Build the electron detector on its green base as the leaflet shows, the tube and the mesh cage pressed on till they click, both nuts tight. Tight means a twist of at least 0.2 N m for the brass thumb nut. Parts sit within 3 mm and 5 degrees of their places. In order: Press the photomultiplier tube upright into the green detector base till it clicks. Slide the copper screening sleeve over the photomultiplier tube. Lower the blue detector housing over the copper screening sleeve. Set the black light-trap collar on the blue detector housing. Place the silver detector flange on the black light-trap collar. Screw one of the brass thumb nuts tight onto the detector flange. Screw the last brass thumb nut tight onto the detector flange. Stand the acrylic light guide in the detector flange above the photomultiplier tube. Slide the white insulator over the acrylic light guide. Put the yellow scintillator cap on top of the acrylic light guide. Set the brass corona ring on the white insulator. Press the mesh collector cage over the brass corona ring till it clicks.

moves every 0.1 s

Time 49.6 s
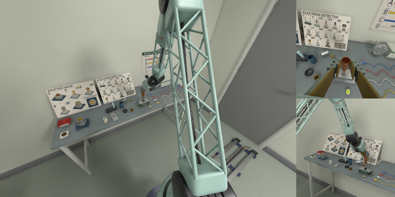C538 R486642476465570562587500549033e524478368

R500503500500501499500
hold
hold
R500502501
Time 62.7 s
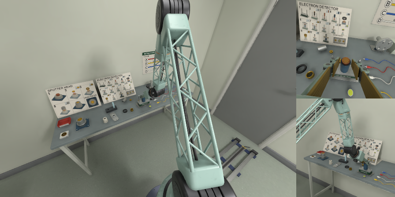C538 R487661474463564567587500549052e523494385

R506483477
R500485472500498500520
R485491468499494499500
R471500466497490498500
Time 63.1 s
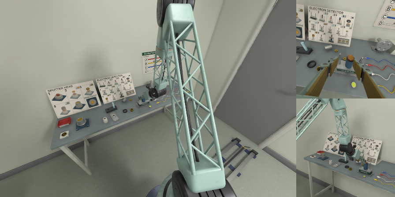C538 R485656462460564565585499553071e523488378

R460509468496488497500
R457513471496487497500
R453517474496486497500
R453519476495485498500
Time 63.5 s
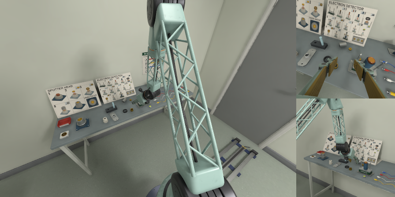C538 R467662450453570554574498567072e514488377

R453519477495485498500
R454520478496486498500
R457520481497488498500
R463521487497492499500
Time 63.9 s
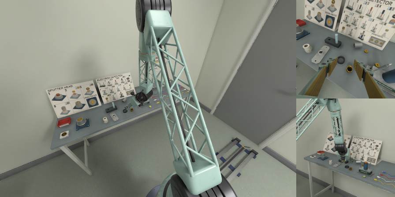C538 R448670442448574542562498579072e503492378

R474518494498495500500
R484514500
R494508502
hold
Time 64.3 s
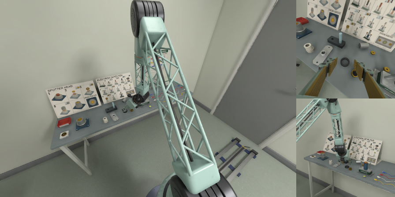C538 R443675441446574540559500580072e497497381

hold
hold
R496506503
R493513506
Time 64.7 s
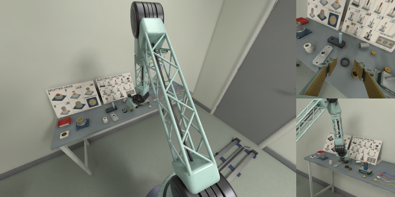C538 R442676442446574540559500581072e497498382

R489521508
R487522509
R489518508
R493513505
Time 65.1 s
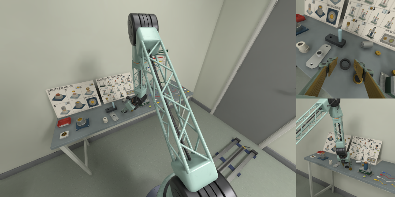C538 R437684445446574539559500581072e493506387

R497506502
hold
hold
R501499500500500500460
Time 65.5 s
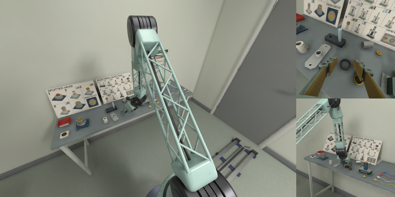C538 R436685445446574540559500581072e491508388

R500500500500500500460
R500500500500500500460
R500500500500500500460
R500500500500500500460
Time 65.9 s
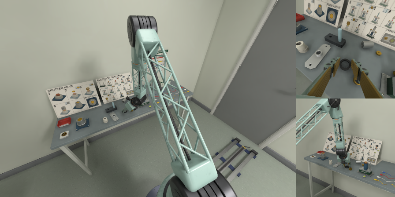C538 R436686445446574540559500581049e491508388

R500500500500500500490
R500500500500500500490
R500500500500500500490
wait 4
R503491498
R507480497500501500500
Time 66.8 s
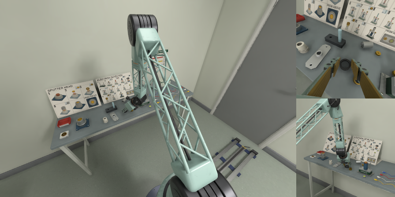C538 R437683445446574540559500581048e492507387

R515466497500502500500
R520459500499504500500
R526455505499506500500
R530455512499509500500
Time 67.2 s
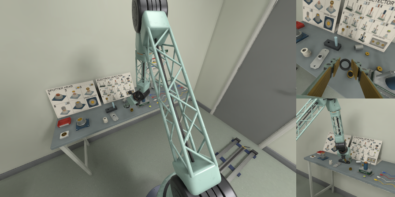C538 R446666446449574544565500576048e500493378

R534460520500510499500
R537463524500510499500
R538467528500511499500
R538469530500511500500
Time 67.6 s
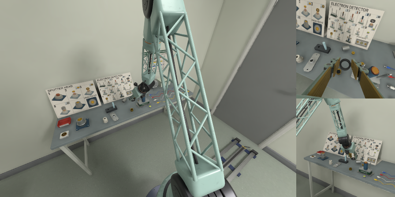C538 R462651456455574550575501566048e510481369

R539472534501511499500
R539477535501511499500
R540483536501511499500
R538493534501511499500
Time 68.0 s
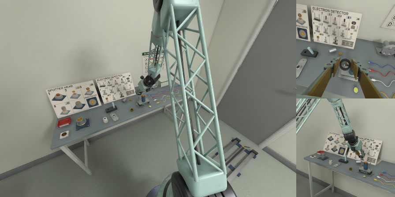C538 R478643470463575555584501554048e519477366

R530509528501508499500
R521522520502506499500
R511524511
R504520504
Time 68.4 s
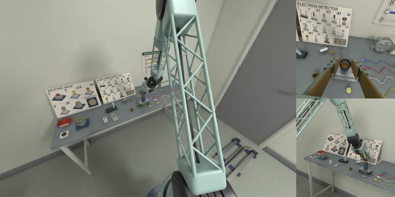C538 R486650477467574559587500549048e522482372

R501512501
hold
hold
hold
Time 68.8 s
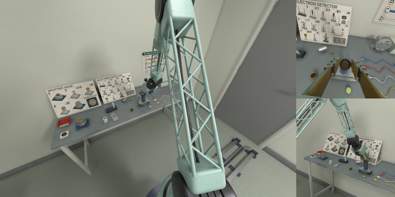C538 R486652477468574559587500548048e521484375

R499501500
R499503500
R499505500
R500505500
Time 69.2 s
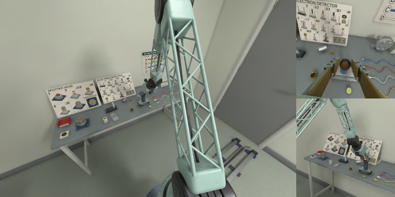C538 R486654477468574559587500549048e521485375

R500505500
R500505500
R500506500
R500506500
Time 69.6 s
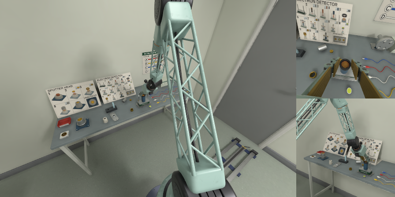C538 R486656477468574559587500549049e521487377

R500505500
hold
hold
R500501500
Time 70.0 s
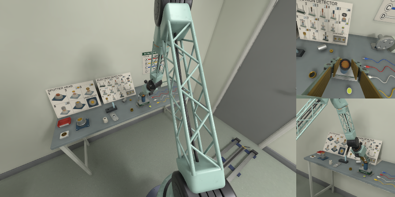C538 R486657477468574559587500548048e521487378

R500501500499500500500
hold
hold
hold
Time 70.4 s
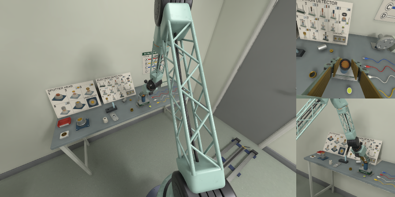C538 R486657477468574559587500549048e521487378

R500501499500500500510
hold
R500501500
hold
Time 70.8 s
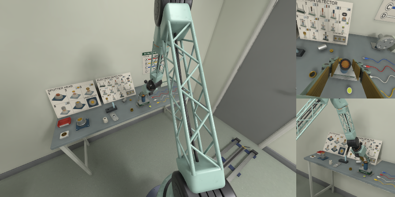C538 R486657477468574559587500549059e521487378

hold
hold
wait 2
R503493494
R505486487
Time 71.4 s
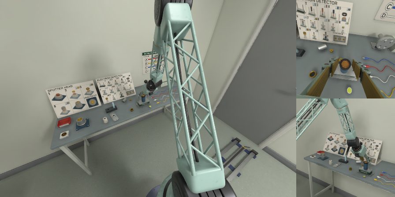C538 R486656476468575558587500549059e521487376

R502481479
R493485475500498500493
R478494470500493500500
R465501466499488500500
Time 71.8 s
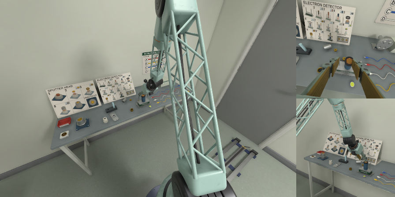C538 R483650466466574558586499552052e520480370

R456508465499484500500
R454510465499481501500
R453512465499480501500
R453513465499479501500
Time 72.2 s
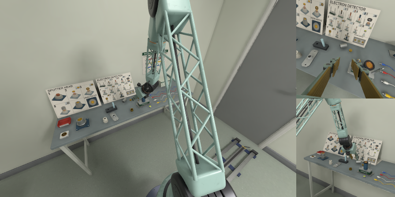C538 R465654452454574548571499570052e514481369

R453512465499479501500
R454512466498479501500
R453511466498479501500
R453512467498479501500
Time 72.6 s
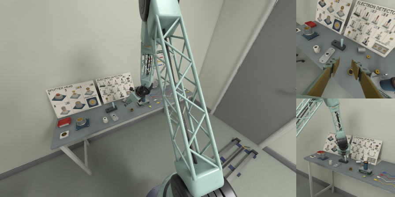C538 R446658438443575533549498587052e506484370

R453515468498479502500
R454518470499480502500
R458522476499485501500
R462525482499489501500
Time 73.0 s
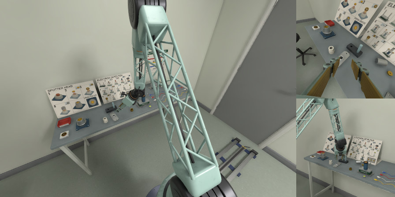C538 R427665426437576518526499597052e495490374

R472522492
R484517498
R494508499
hold
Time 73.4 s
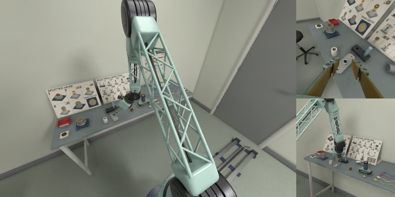C538 R419673423436575514521500598052e489497377

hold
R500500501
hold
hold
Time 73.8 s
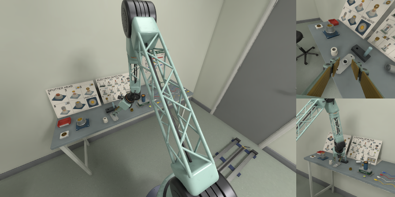C538 R419673424435575514521500598052e489497378

R496506501
R491513502
R486521503
R485523503
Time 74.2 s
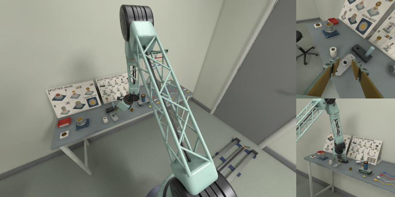C538 R416677424435575513521500598052e485502380

R487519502
R491513502
R496505500
R499502500
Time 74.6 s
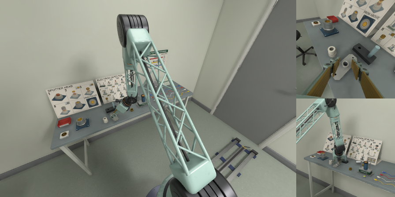C538 R412683425435575513521500598052e481507383

hold
R500500500500500500460
R500500500500499500460
R500500500500499500460
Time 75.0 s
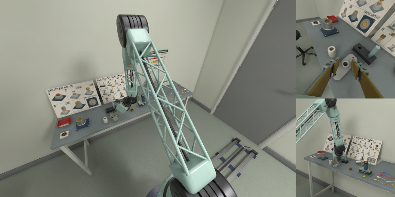C538 R412684425435575513520500598045e481507383

R500500500500500500460
R500500500500500500468
hold
hold
hold
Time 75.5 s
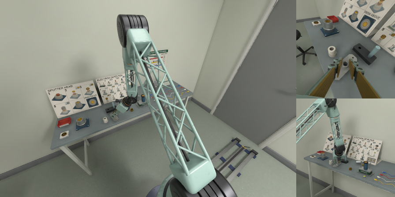C538 R412683425435575513520500598029e481507383

R506493499
R514484498500501500500
R525473500498505499500
R532466503496510497500
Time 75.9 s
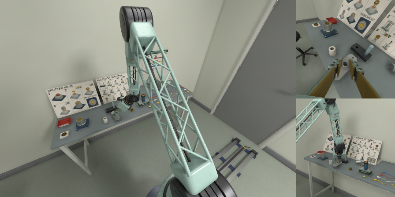C538 R419676425436575516525501597029e486501380

R539463508493517493500
R541462514491522490500
R537468518492524489500
R534472520494523490500
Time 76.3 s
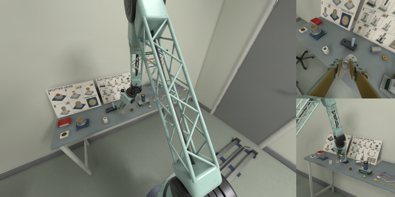C538 R435662431451584523553507584029e495485367

R530476520496522492500
R526479519498520493500
R523482519500519494500
R522482520501519494500
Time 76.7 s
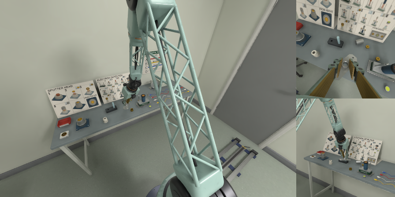C538 R446654438466588532575505566029e498477359

R527479525502524495500
R533475531503529495500
R532477530504528495500
R526480527505524496500
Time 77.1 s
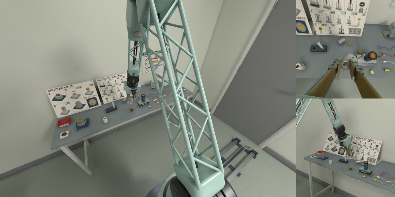C538 R458646449484589543594500535029e499473353

R520481527506521497500
R523485522506520498500
R523479530509522499500
R526483531510525500500
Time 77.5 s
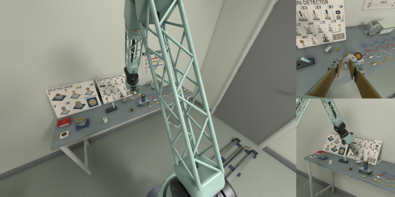C538 R468639459499585553600498505029e498472352

R529485533511526499500
R533490536513527500500
R532500536512525500500
R526514529509518499500
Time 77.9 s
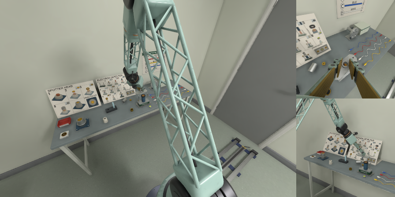C538 R481638473518577561595501470029e496476357

R517522520505511498500
R508523510503505498500
R502516503501502499500
hold
